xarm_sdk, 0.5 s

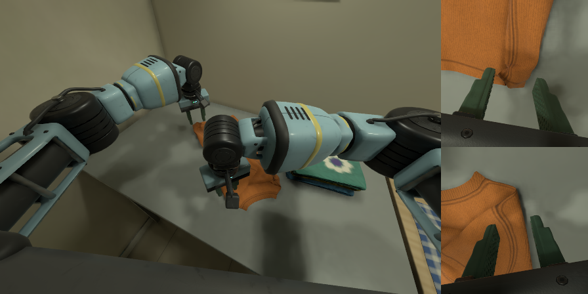R 401 9 854, 4 -7 -100, -46 88 -8, 37. L 698 157 861, 9 -1 -100, -46 89 -5, 45. Base. Head 6 49. Camera 209 8 1255, 66 7 -75, 10 -99 0
right.set_servo_cartesian([400.6, 8.7, 854.2, -175.6, 0.0, -152.4])
right.set_gripper_position(286)
left.set_servo_cartesian([697.6, 156.6, 861.0, -177.0, 4.4, -152.2])
left.set_gripper_position(345)
base.move(0.0, 0.0, 0.0)
head.move(5.7, 48.8)

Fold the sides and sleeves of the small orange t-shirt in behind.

right.set_servo_cartesian([400.3, 7.4, 836.0, -175.6, 0.0, -152.3])
left.set_servo_cartesian([711.1, 150.2, 849.6, -179.5, 4.4, -152.4])
base.move(0.0, 0.1, 0.0)
